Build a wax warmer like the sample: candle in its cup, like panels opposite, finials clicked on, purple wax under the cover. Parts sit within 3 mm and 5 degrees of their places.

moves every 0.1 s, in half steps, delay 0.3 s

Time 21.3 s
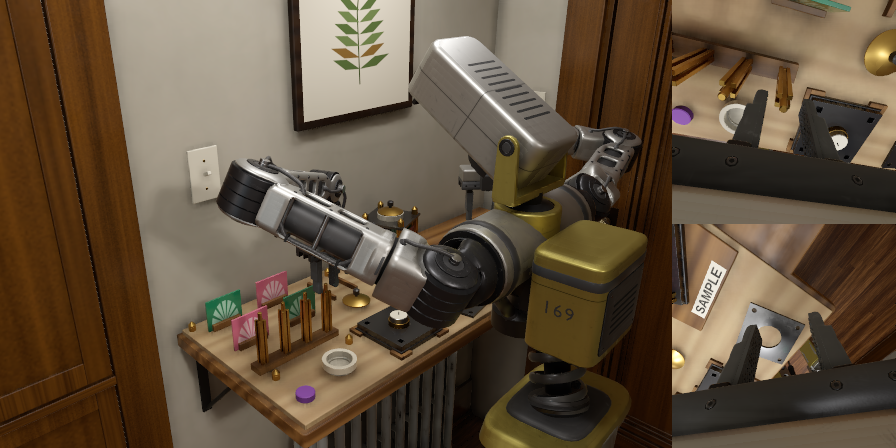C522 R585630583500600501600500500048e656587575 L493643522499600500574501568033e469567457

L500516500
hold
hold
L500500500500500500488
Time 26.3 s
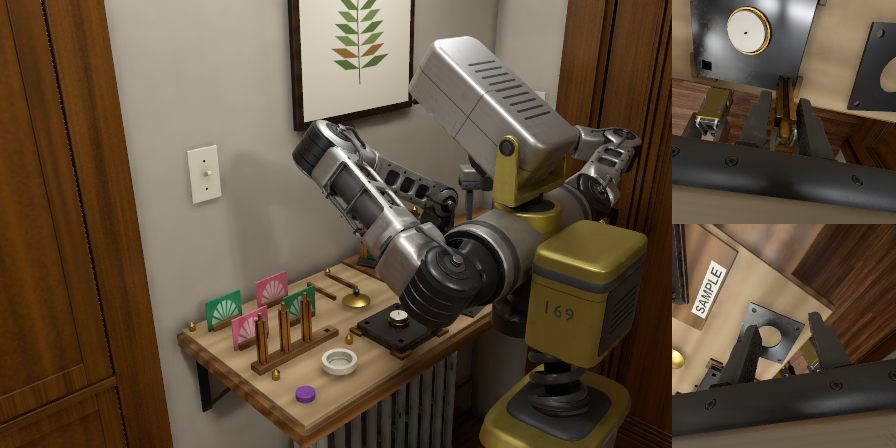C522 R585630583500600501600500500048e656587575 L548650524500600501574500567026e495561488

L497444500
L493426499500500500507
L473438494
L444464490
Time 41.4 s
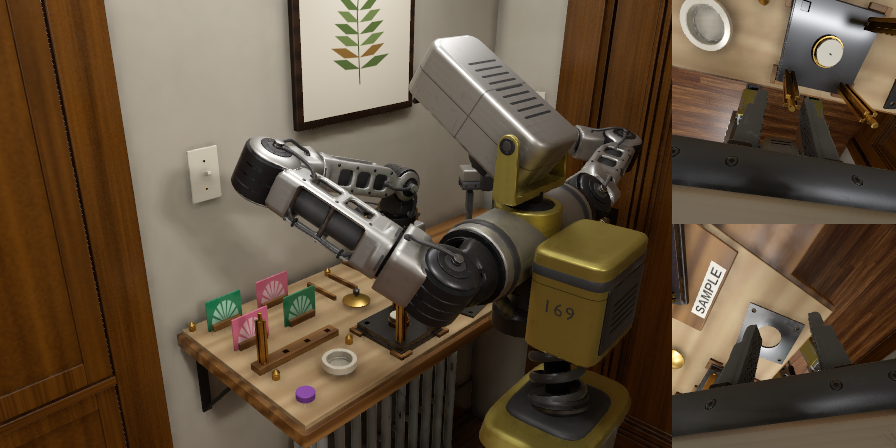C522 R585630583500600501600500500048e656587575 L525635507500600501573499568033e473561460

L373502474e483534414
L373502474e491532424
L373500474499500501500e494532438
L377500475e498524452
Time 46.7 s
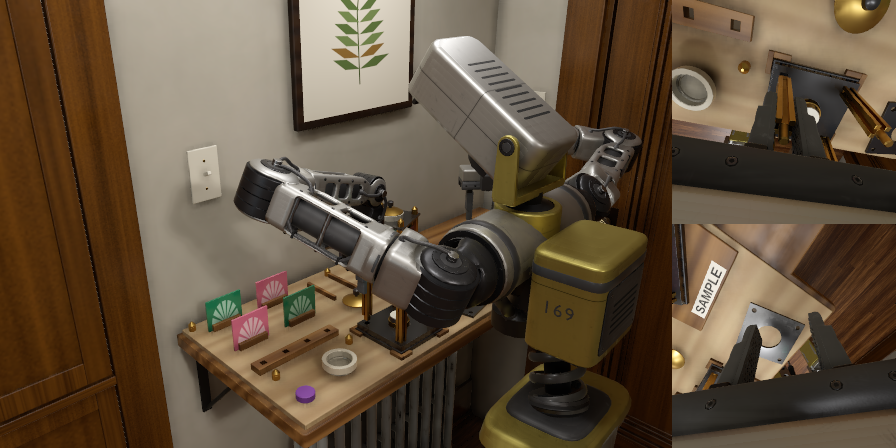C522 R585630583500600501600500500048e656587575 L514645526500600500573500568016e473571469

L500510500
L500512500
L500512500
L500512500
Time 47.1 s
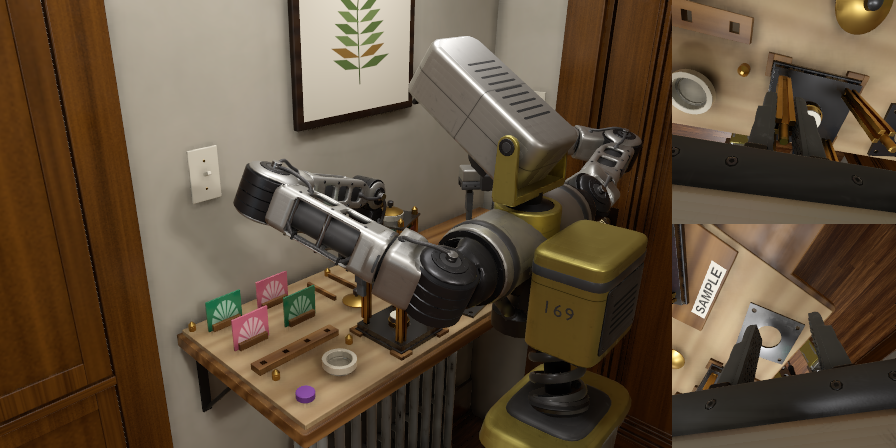C522 R585630583500600501600500500048e656587575 L514647526500600500574500568016e473572469

L500508500
hold
hold
L500500500500500500510
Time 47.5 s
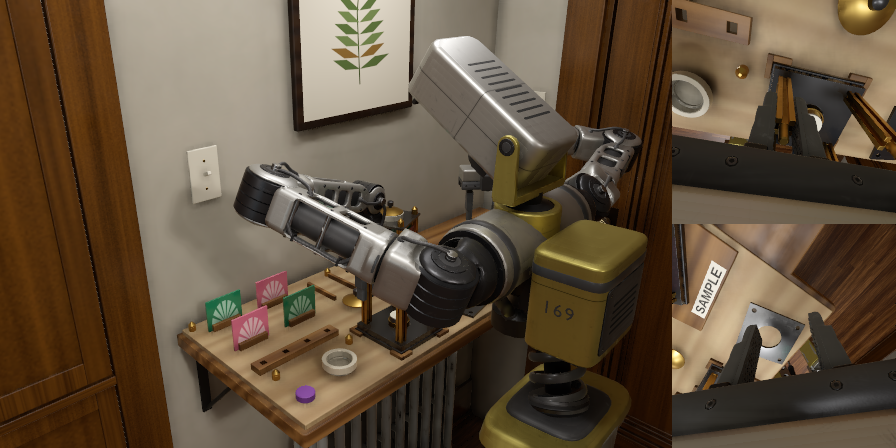C522 R585630583500600501600500500048e656587575 L514650526500600500574500568016e473573470

hold
hold
hold
L500498500
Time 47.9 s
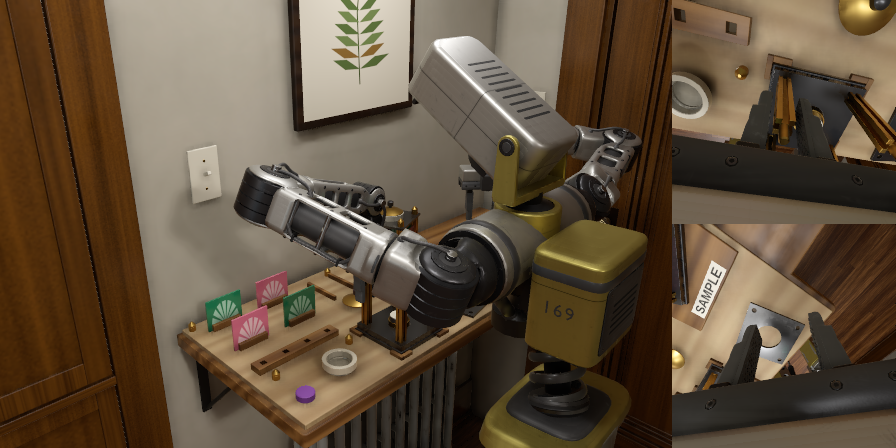C522 R585630583500600501600500500048e656587575 L514650526500600500574500568026e472573470

L500484500
L500466500
L500442500
L497426500500498500500
L481438497500486500500
L460466494500470500495e496480472
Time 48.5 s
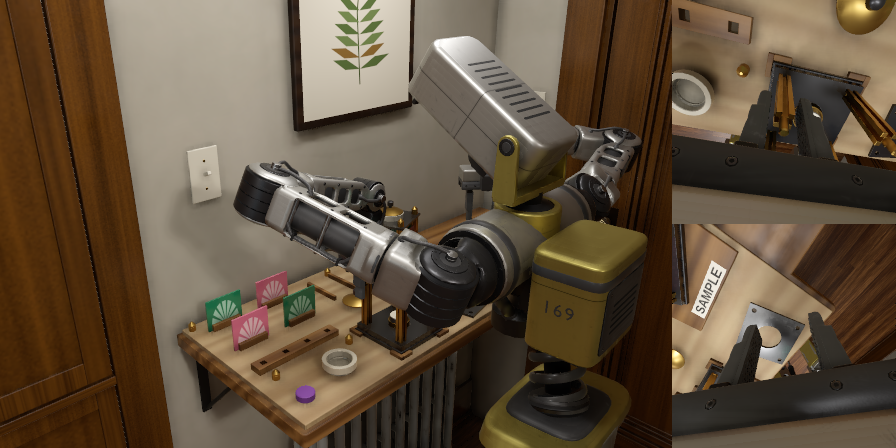C522 R585630583500600501600500500048e656587575 L514647526500600500574500567026e473572469

L431488489499448499500e487488458
L404496486500428500500
L389500483500416500500
L383500480500412500500
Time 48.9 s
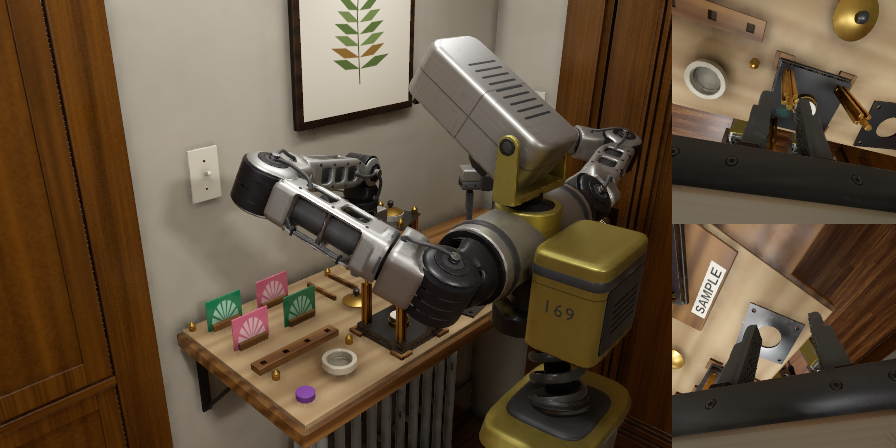C522 R585630583500600501600500500048e656587575 L510635525500600500566500575021e472566464

L382500482499412501500
L383502483499412501500e491502465
L386512483500414500500e493506475
L392526483500418500500e491516483
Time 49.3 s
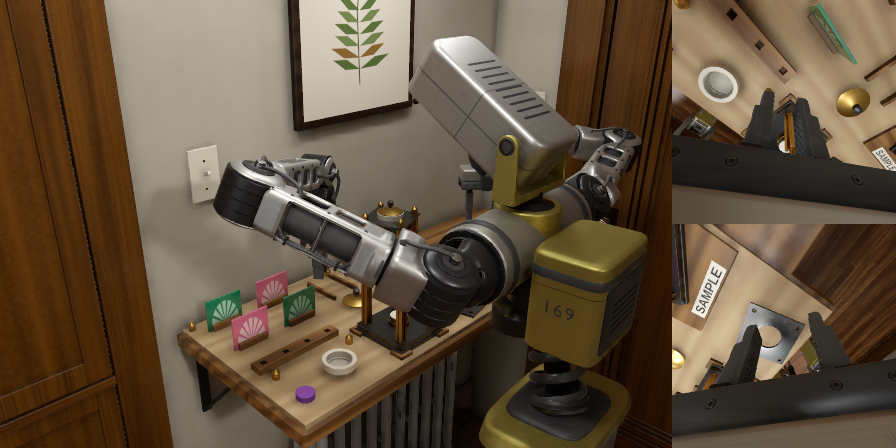C522 R585630583500600501600500500048e656587575 L487634522500600500513499599021e468567453

L411550485499434501500e490526493
L436566490500452503500e490530502
L466558496501474501500e492526506
L487538499
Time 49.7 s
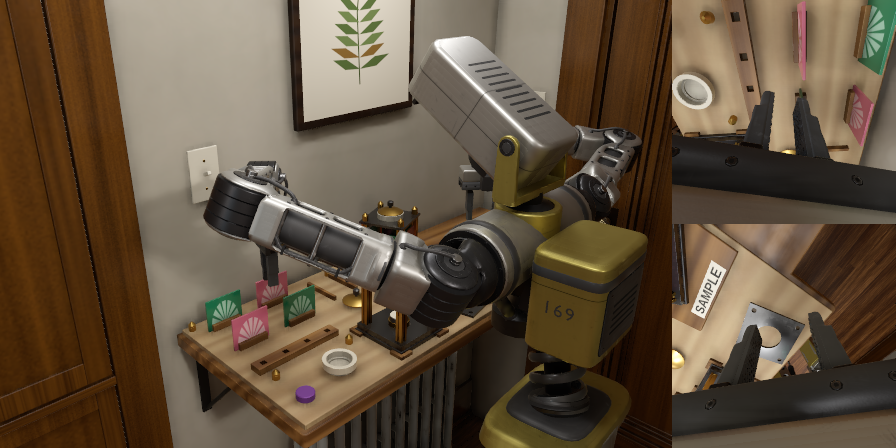C522 R585630583500600501600500500048e656587575 L463637518501600500451500587021e466569447

L500518500
hold
L501500501500500500500
L500500500
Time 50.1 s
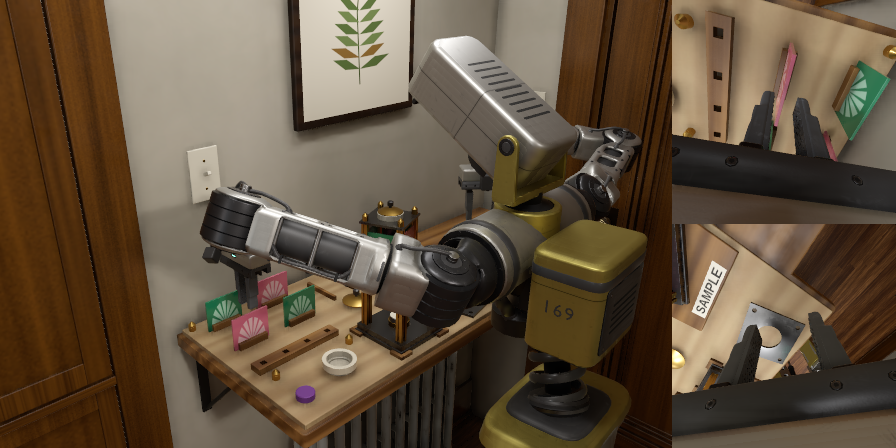C522 R585630583500600501600500500048e656587575 L454648517500600500432500573021e464574447

L500502500
L500516500
L499532501499502501500
L499540501
L500540500500500500490
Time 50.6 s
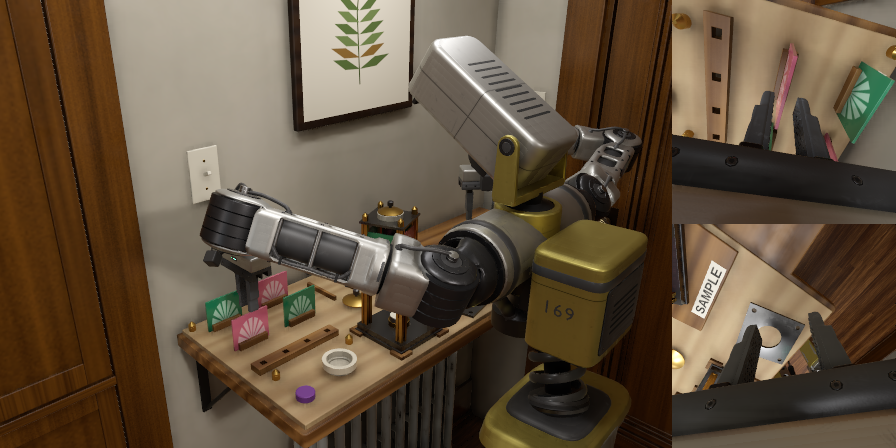C522 R585630583500600501600500500048e656587575 L454649516500600500432500573021e464575447

L500528500
L500516500
L500506500
L500502500
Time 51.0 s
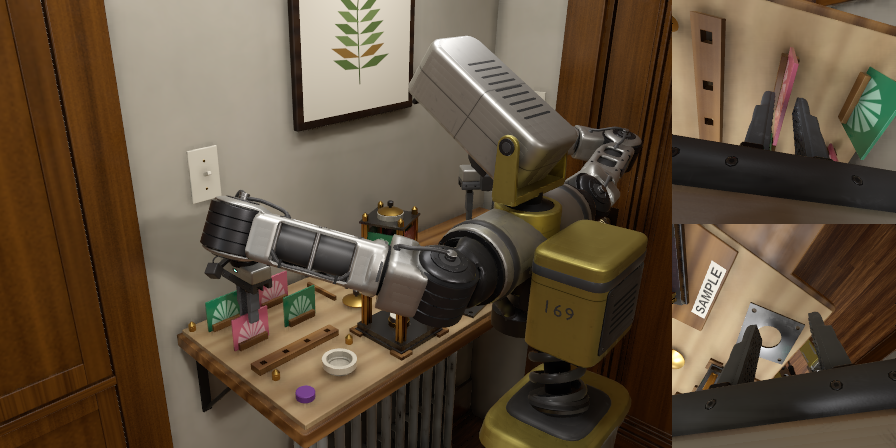C522 R585630583500600501600500500048e656587575 L454657517500600500433500574011e463578449

hold
L500500500500500500489
hold
hold
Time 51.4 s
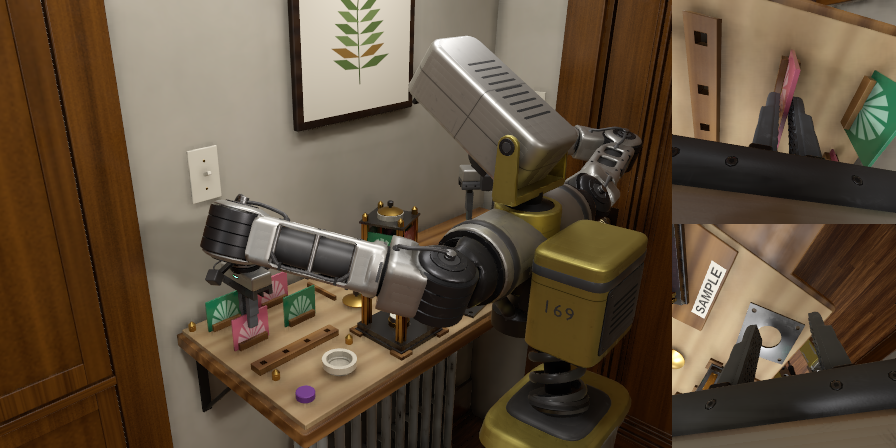C522 R585630583500600501600500500048e656587575 L454659516500600500432500574011e463579449

hold
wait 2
L500484500
L501462501
L510432504
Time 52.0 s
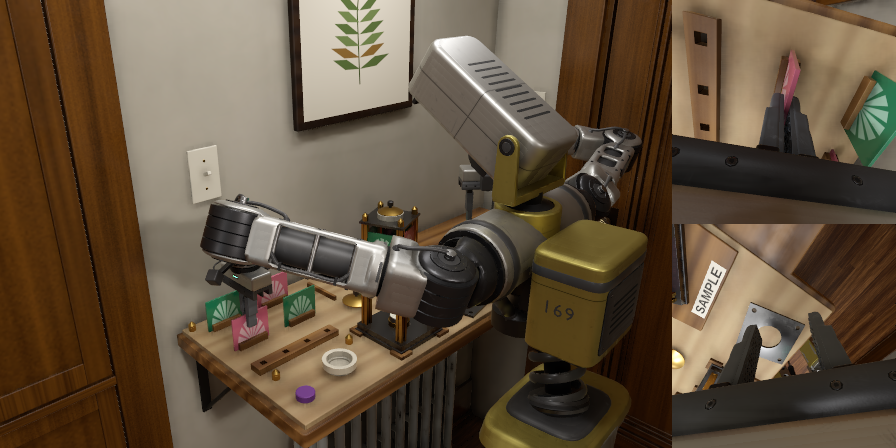C522 R585630583500600501600500500048e656587575 L454659516500600500432500574003e463579449

L526410507
L557396514e519444503
L588398523e526436513
L608408527
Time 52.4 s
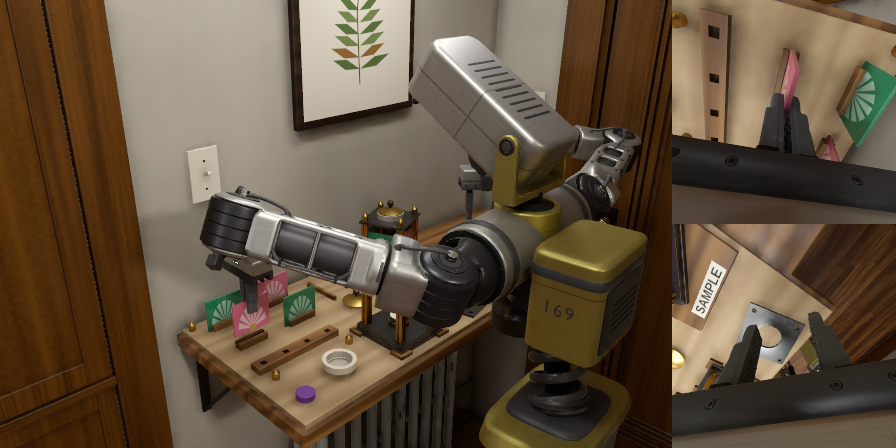C522 R585630583500600501600500500048e656587575 L455649517500600500433500574003e464576448

L619422529
L622452529
L623478531
L623494531e537474555
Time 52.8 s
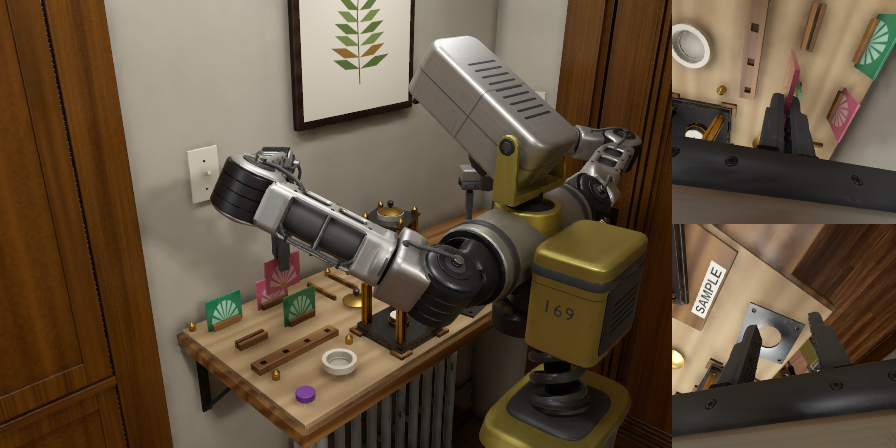C522 R585630583500600501600500500048e656587575 L474628522499600500432499574003e469564450

L622498529e543474560
L618500528e545478560
L608502527e545484557
L579504520e535492542
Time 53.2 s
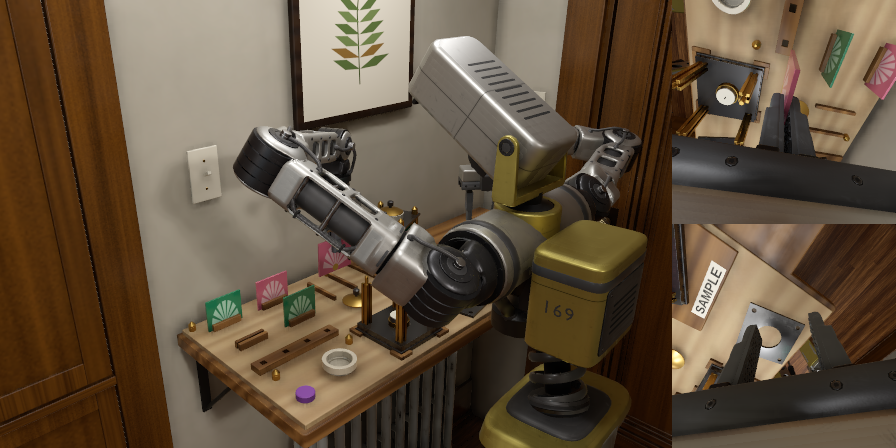C522 R585630583500600501600500500048e656587575 L501623528499600500432500574003e476557460

L546504512e521496524
L522502506
L509502502
hold
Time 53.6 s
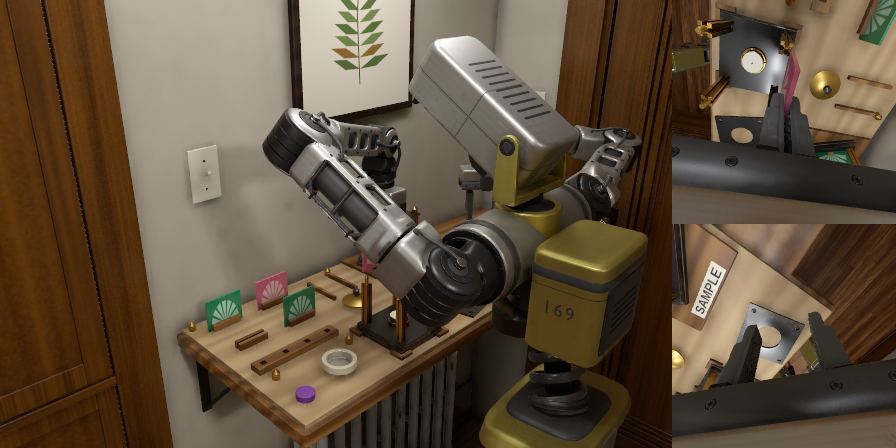C522 R585630583500600501600500500048e656587575 L521624533499600500432500574003e485553472

L500500500
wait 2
L499504499
L498510496501498499500
L500518497
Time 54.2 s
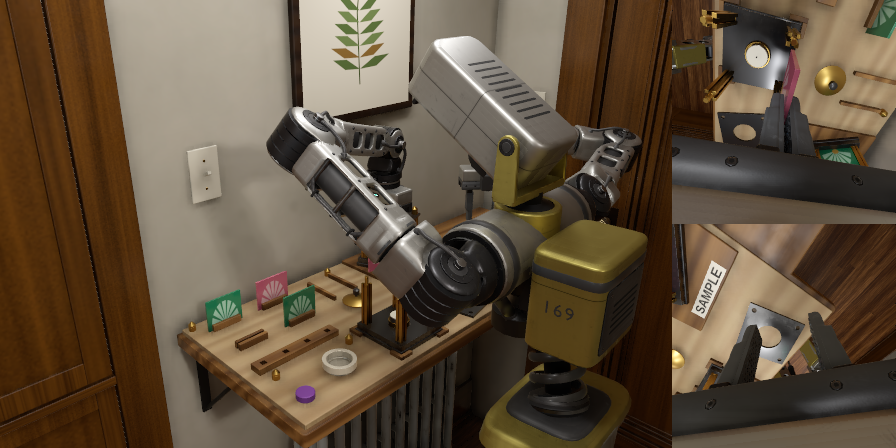C522 R585630583500600501600500500048e656587575 L523624534500600500432500574003e487553474

L500524500500500500500
L500526500
L500524500
L500516500
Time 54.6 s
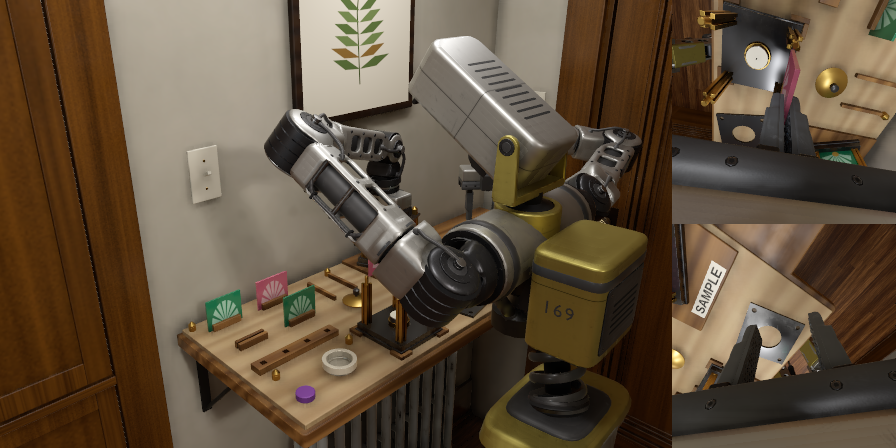C522 R585630583500600501600500500048e656587575 L523627533500600500432500573003e486554473

hold
hold
hold
L500516500
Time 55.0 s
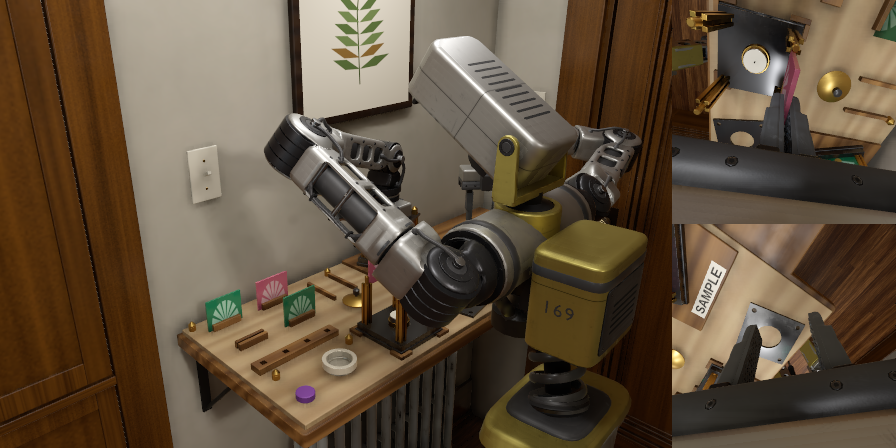C522 R585630583500600501600500500048e656587575 L523631533500600500432500573003e485556475

L500536500
L500556500
L500566500
L500568500
L500562500e501524520
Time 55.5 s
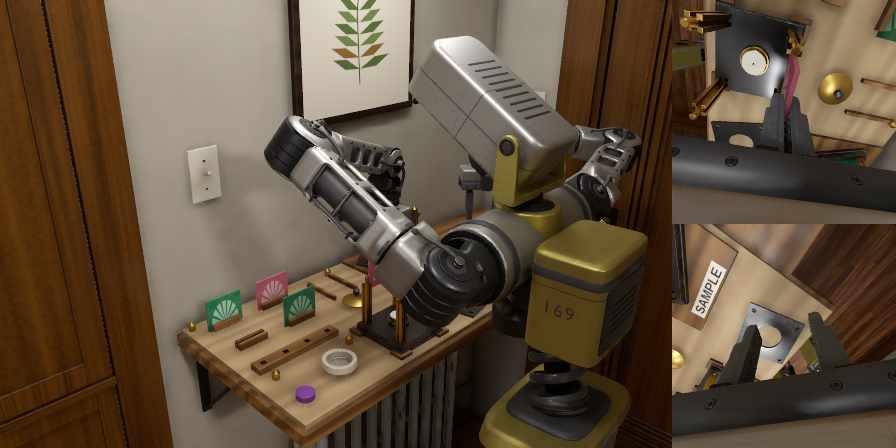C522 R585630583500600501600500500048e656587575 L523635533500600500432500573003e485557476

L500546500e504514514
L500528500
L501514499
L500508500
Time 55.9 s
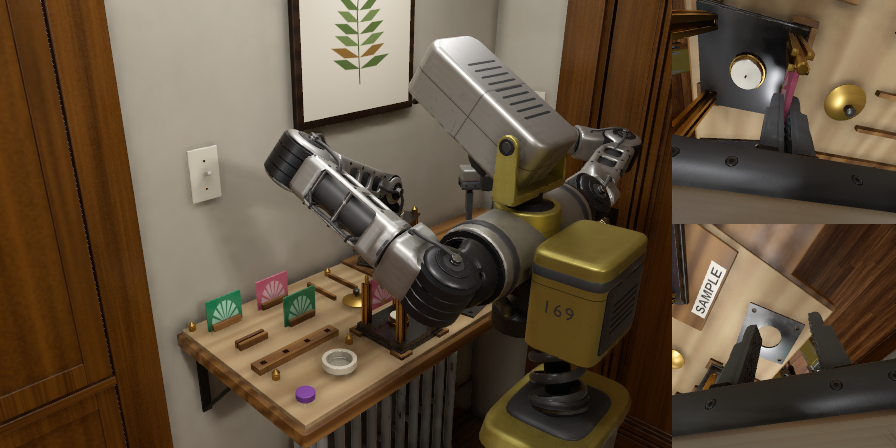C522 R585630583500600501600500500048e656587575 L523649533500600500432500573003e485563480

hold
hold
hold
L500500500500500500514
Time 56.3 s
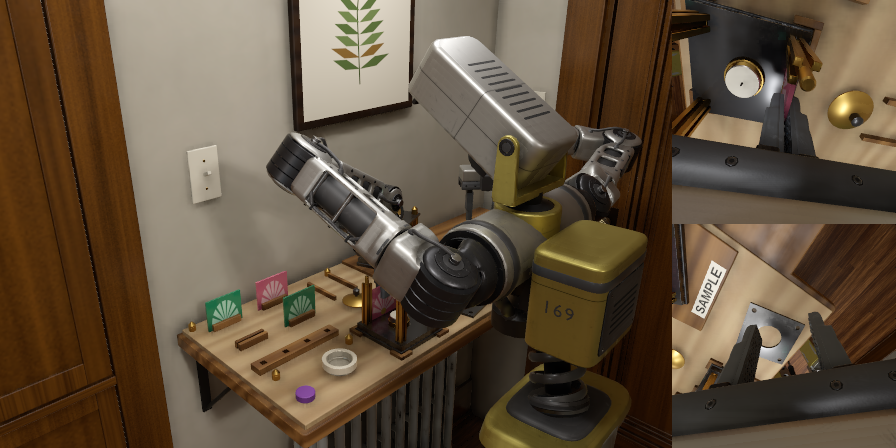C522 R585630583500600501600500500048e656587575 L523653533500600500432500573003e485565482

hold
hold
hold
L500496500500500500504
L500480500
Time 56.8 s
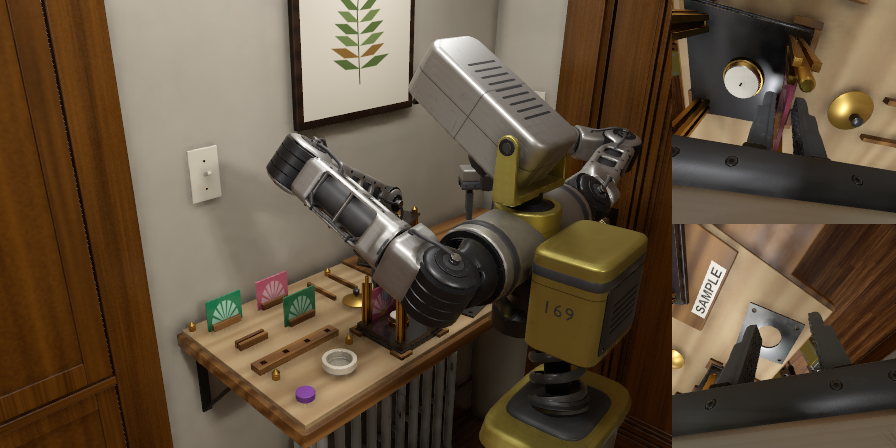C522 R585630583500600501600500500048e656587575 L523653533500600500432500573017e485565482

L499462499
L493454502
L479460508
L446476521
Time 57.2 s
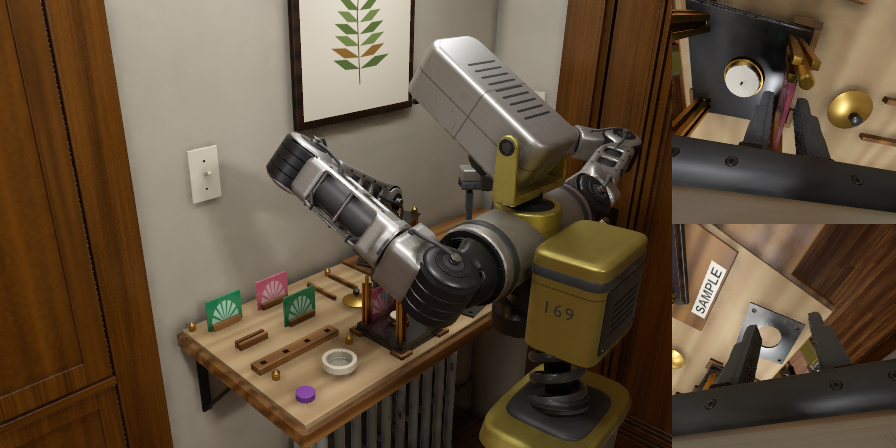C522 R585630583500600501600500500048e656587575 L523652533500600500432500573021e485564481

L414492533
L389500542
L376502547
L372502549e486536506
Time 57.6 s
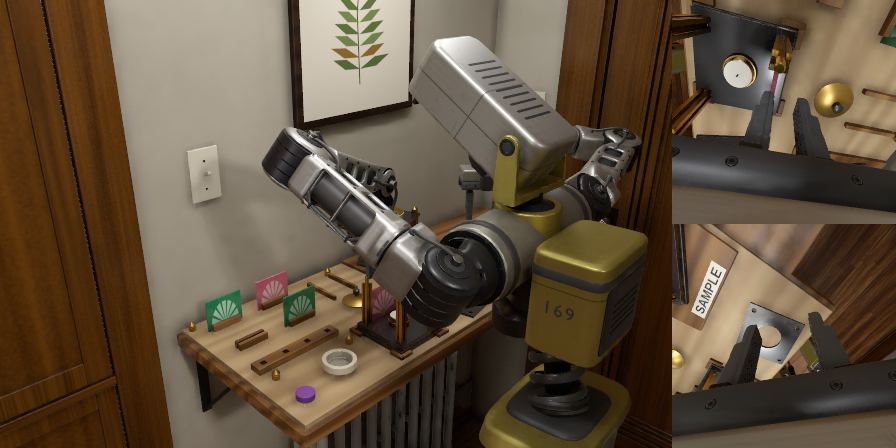C522 R585630583500600501600500500048e656587575 L517643535500600500432500573021e483562478

L372500549e497534516
L379500547501502501500
L388502544
L408506533
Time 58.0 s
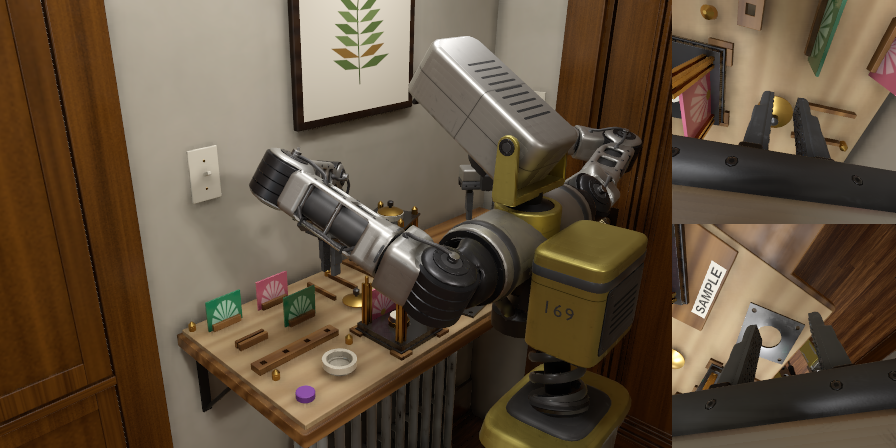C522 R585630583500600501600500500048e656587575 L492644545501600500432501573021e478570477

L432510519
L457518515
L473526518
L485524516
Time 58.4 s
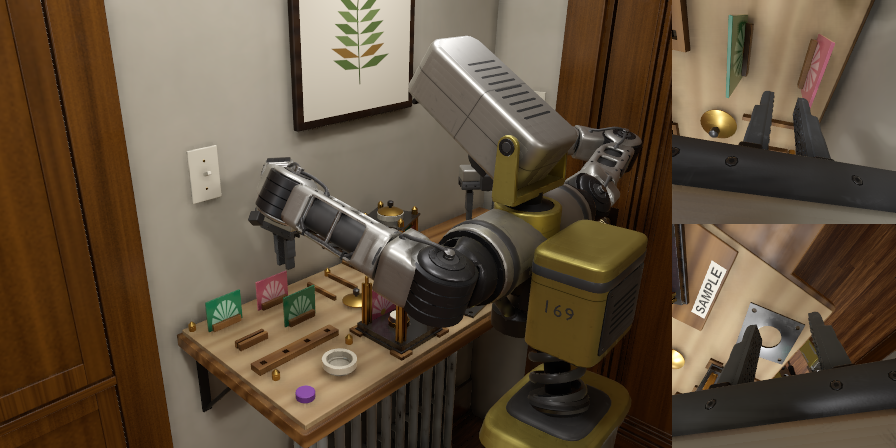C522 R585630583500600501600500500048e656587575 L468644554501600500432501574021e480579483

hold
hold
hold
L499516501
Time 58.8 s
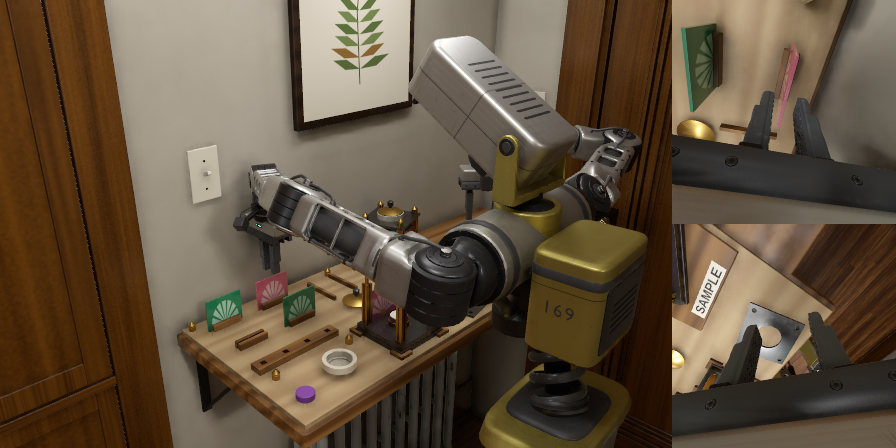C522 R585630583500600501600500500048e656587575 L461649557500600500433500574021e483586488

L499534501499500501500
L500544500
L500540500500500500490
L500528500
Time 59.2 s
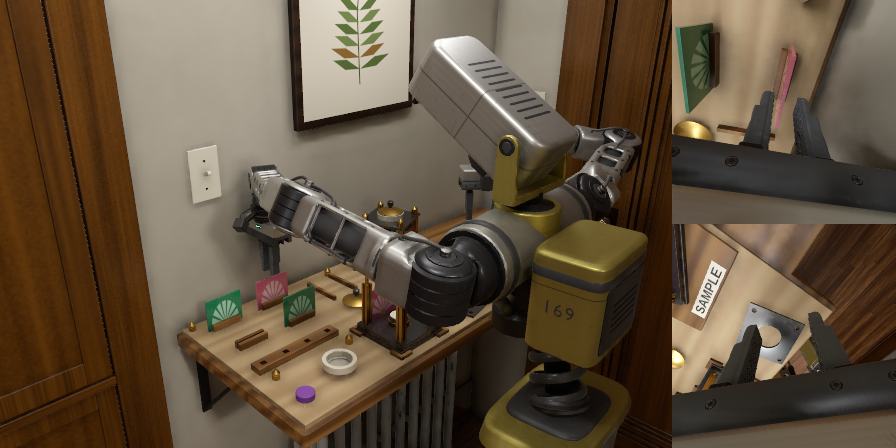C522 R585630583500600501600500500048e656587575 L461650557500600500433500574021e483586489

L500516500
L500506500
hold
L500500500500500500489
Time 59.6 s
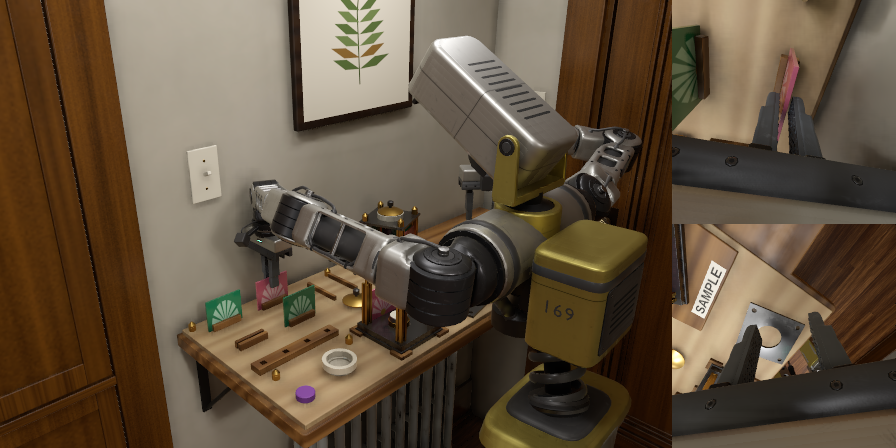C522 R585630583500600501600500500048e656587575 L461658557500600500433500574011e484591490

hold
hold
hold
L500482500
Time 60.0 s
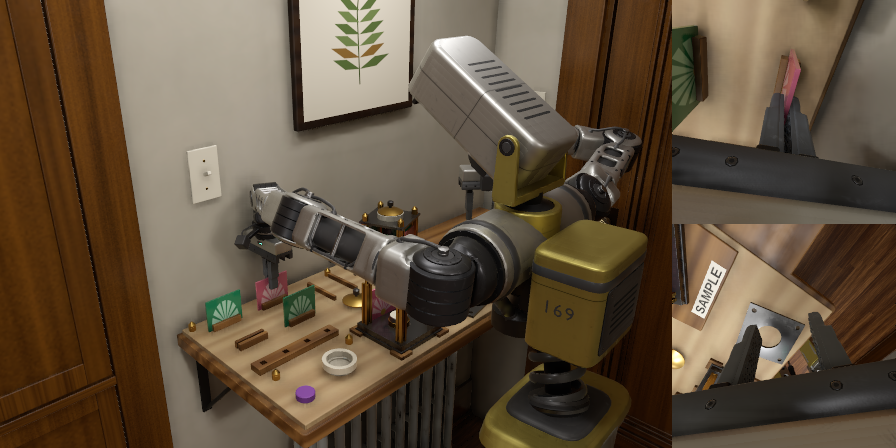C522 R585630583500600501600500500048e656587575 L461659557500600500433500574003e484591490

L503458497
L518428486
L538408475
L559394467e483408453
L578394465
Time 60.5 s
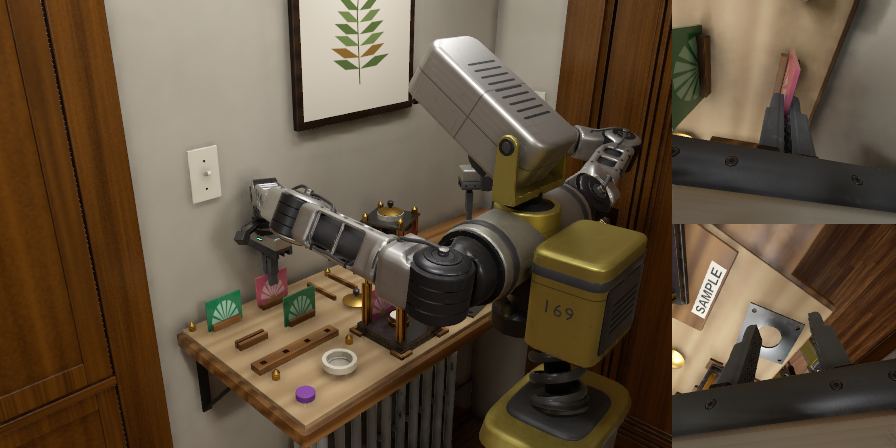C522 R585630583500600501600500500048e656587575 L461655557500600500433500574003e483589489

L597404455
L610422443
L616452438
L617480439e507452463
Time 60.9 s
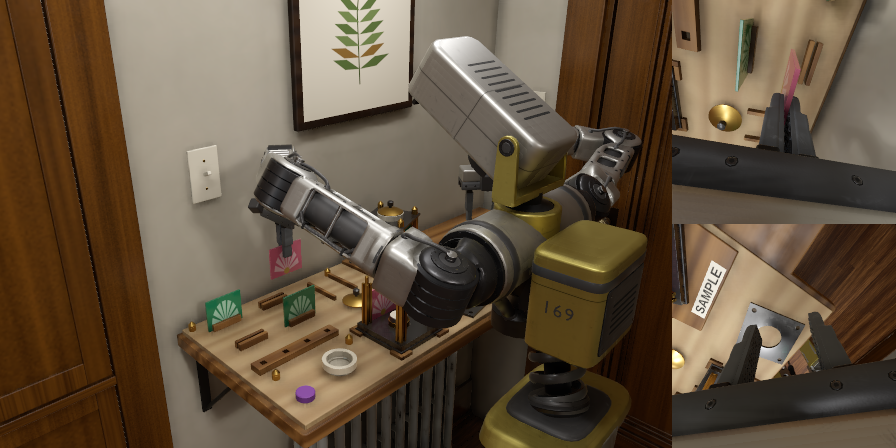C522 R585630583500600501600500500048e656587575 L470637552499600500433499574003e479571479

L617496442e513458474
L617500442e518462484
L617502439
L617502439
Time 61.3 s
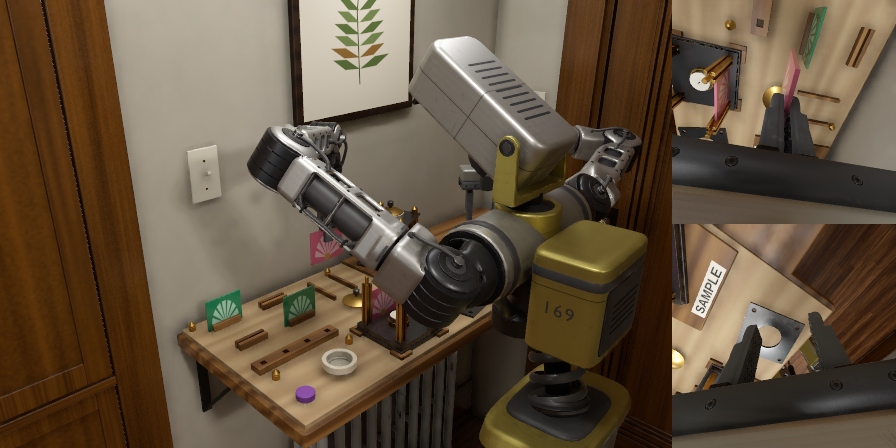C522 R585630583500600501600500500048e656587575 L496622538499600500433499574003e480558469

L615500442
L605502447e537468509
L577506462
L548508476
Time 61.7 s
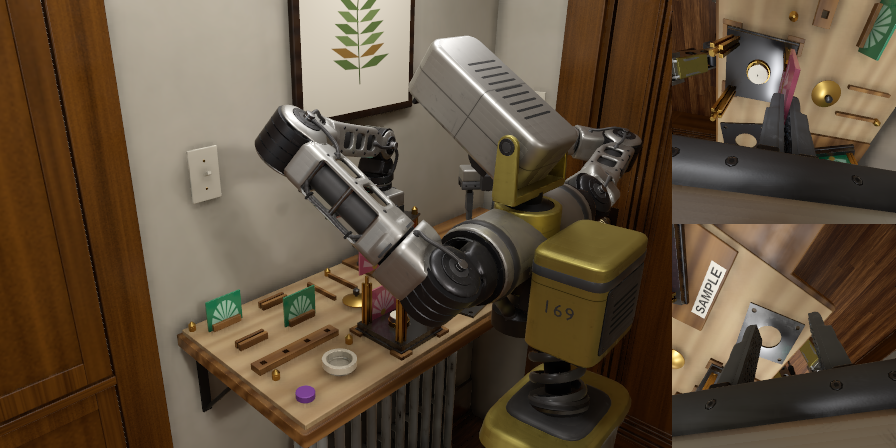C522 R585630583500600501600500500048e656587575 L521623525499600500433499574003e484550466

L526508489500498497500
L511504497
L503500500500500500500
L500500500
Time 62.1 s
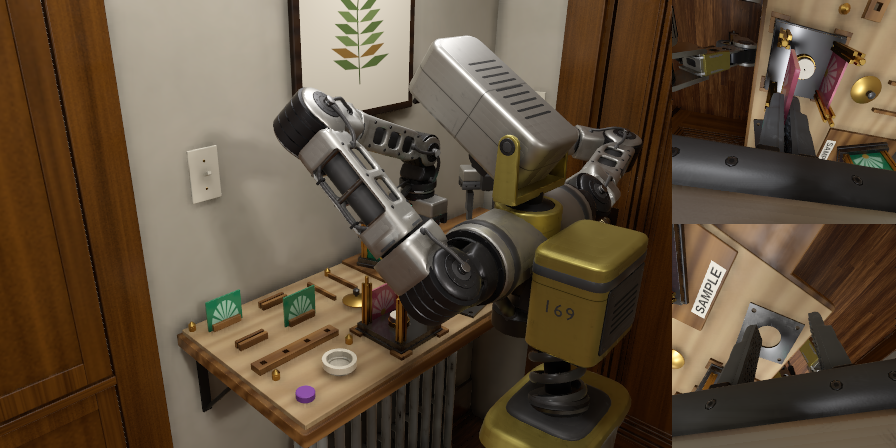C522 R585630583500600501600500500048e656587575 L538623517499600500433499574003e490545468

L500500500
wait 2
L499504499
L499510499
L499518499
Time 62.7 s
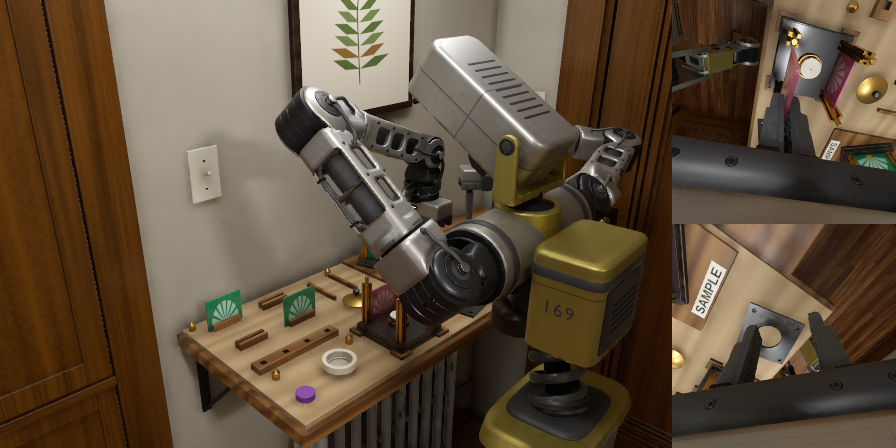C522 R585630583500600501600500500048e656587575 L539624516500600500432500573003e491545468

L501524499
L500526500
L500526500
L500516500
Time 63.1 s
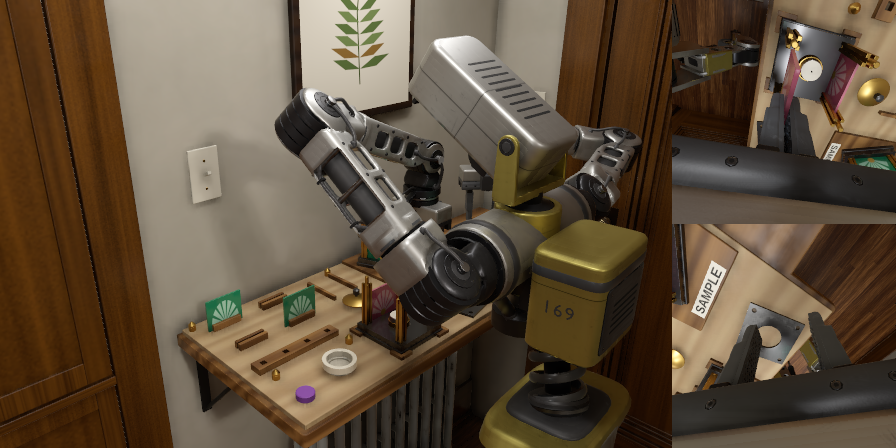C522 R585630583500600501600500500048e656587575 L539627516500600500432500573003e491545469

hold
hold
L500516500
L499536499
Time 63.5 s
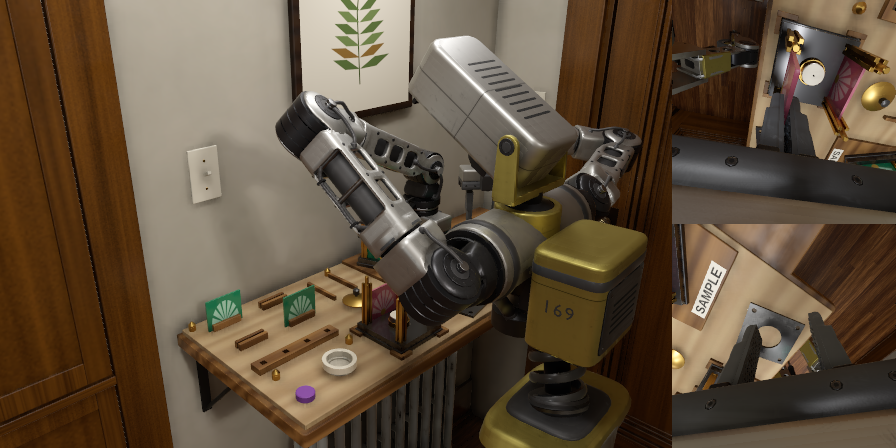C522 R585630583500600501600500500048e656587575 L539631516500600500432500573003e491547471

L499556499
L500566500e510518531
L500568500e512518532
L500560500
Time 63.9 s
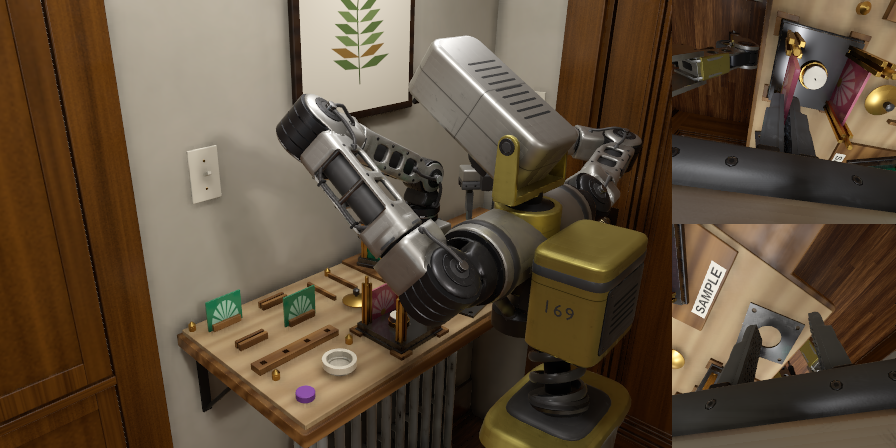C522 R585630583500600501600500500048e656587575 L539636516500600500432500574003e491548473

L500546500
L500528500
L500516500
L500508500
